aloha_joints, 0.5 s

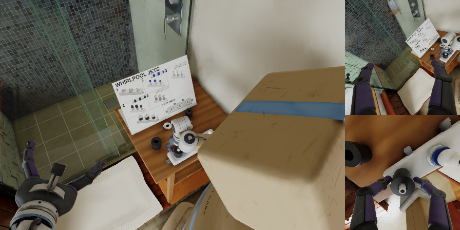R joints 9 5 -31 88 65 -100 115, 325 -233 63, 0 -1 -100, -86 -51 1, 48, tips 0 -33 146, 0 32 147. L joints 92 51 -42 134 -76 -1 -169, 405 139 583, 58 -65 -49, -81 -41 -42, 126, tips 0 75 146, 0 -74 147. Torso joints 751. Base. Camera 114 178 1036, 30 -48 -82, -82 -57 3
[1.605, 0.897, -0.731, 2.341, -1.325, -0.025, -2.954, 1.00, 0.000, 0.075, 0.146, 0.000, -0.074, 0.147, 0.161, 0.087, -0.538, 1.545, 1.128, -1.737, 2.011, 0.38, 0.000, -0.033, 0.146, 0.000, 0.032, 0.147, 0.751, 0.000, 0.000, 0.000]

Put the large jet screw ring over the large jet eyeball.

[1.605, 0.896, -0.732, 2.341, -1.325, -0.025, -2.955, 1.00, 0.000, 0.075, 0.146, 0.000, -0.074, 0.147, 0.100, 0.118, -0.512, 1.658, 0.850, -1.718, 1.564, 0.57, 0.000, -0.044, 0.146, 0.000, 0.044, 0.147, 0.751, 0.000, 0.000, 0.000]
